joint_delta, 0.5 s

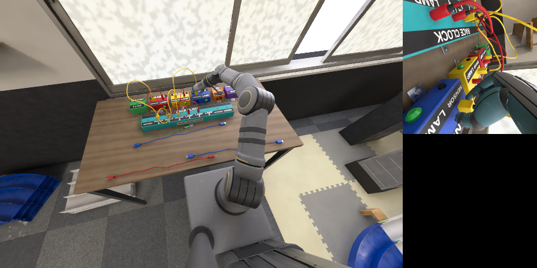R joints 27 54 32 65 24 49 -125, 649 30 62, 49 3 -87, -2 100 2, 15, tips 12 20 104, 13 59 105, 6 36 60. Torso joints 468. Base. Camera 8 144 625, 52 -11 -85, -21 -98 0

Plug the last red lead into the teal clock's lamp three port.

R667303571755573497430499t500500500i500499500m500501502 B500500500
